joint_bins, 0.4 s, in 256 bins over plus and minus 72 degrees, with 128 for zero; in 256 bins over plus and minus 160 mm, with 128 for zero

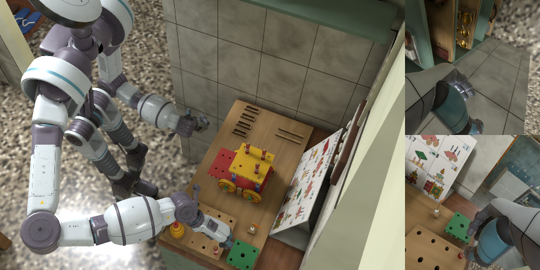R joints 72 71 -78 109 46 -57 58, 664 -408 987, 0 -1 -100, 99 -14 0, 24, tips 22 36 153, 34 80 155, 9 80 154. L joints -4 2 -17 107 132 99 156, 332 275 711, -44 83 -34, -71 -9 70, 56, tips 22 -19 153, 30 -96 155, 6 -96 154. Torso joints 557. Base. Camera 834 -949 2585, -19 50 -84, 95 31 -3

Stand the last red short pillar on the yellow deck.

126 129 128 126 127 131 128 50 128 128 128 128 128 128 128 128 128 128 128 128 128 128 128 128 120 128 128 128 128 128 128 128 128 128 128 128 128 128
